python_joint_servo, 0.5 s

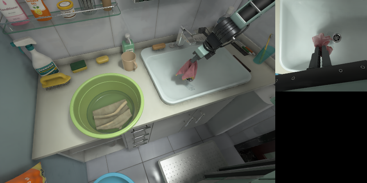R joints 21 51 50 127 78 -34 87, 658 31 971, 30 11 -95, 33 -94 0, 6. Torso joints 798. Camera 222 498 1511, 52 -17 -84, -31 -95 0
arm.servo_j([0.371, 0.892, 0.867, 2.211, 1.367, -0.588, 1.520])
arm.gripper.move(0.006)
torso.move(0.798)

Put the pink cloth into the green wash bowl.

arm.servo_j([0.337, 0.786, 1.012, 2.174, 1.670, -0.629, 1.267])
arm.gripper.move(0.004)
